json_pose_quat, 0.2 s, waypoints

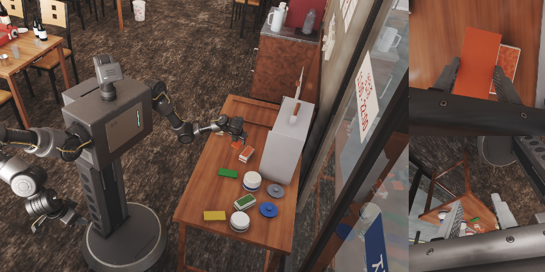R 301 -410 390, 0 44 -90, -100 1 0, 46. L 414 621 94, -1 42 -91, 100 3 0, 53. Base. Camera 1003 -757 1411, -39 64 -66, 82 57 7
{"right": {"position": [0.301, -0.410, 0.390], "rotation": [0.160, -0.686, 0.691, 0.162], "gripper": 0.046}, "left": {"position": [0.414, 0.621, 0.094], "rotation": [0.155, -0.679, -0.701, -0.152], "gripper": 0.053}, "base": [0.000, 0.000, 0.000]}

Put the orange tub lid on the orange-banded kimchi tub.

{"left": {"position": [0.447, 0.618, 0.080], "rotation": [0.147, -0.675, -0.699, -0.185], "gripper": 0.043}}
